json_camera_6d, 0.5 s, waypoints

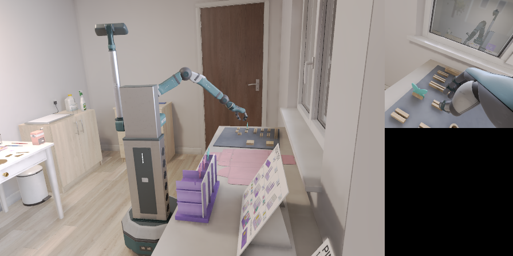R 398 -74 2150, 22 77 60, 95 -2 -32, 16, tips 15 31 124, 21 62 125, 4 63 125. Base. Camera 669, -5 -96 -28
{"arm": {"position": [0.398, -0.074, 2.150], "rotation": [0.236, -0.640, 0.732, 0.946, -0.021, -0.324], "gripper": 0.016, "thumb": [0.015, 0.031, 0.124], "index": [0.021, 0.062, 0.125], "middle": [0.004, 0.063, 0.125]}, "base": [0.000, 0.000, 0.000]}

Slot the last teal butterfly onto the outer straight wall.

{"arm": {"position": [0.398, -0.074, 2.150], "rotation": [0.235, -0.641, 0.731, 0.946, -0.021, -0.322], "gripper": 0.016, "thumb": [0.015, 0.031, 0.124], "index": [0.022, 0.062, 0.126], "middle": [0.004, 0.062, 0.125]}, "base": [0.070, 0.000, 0.006]}
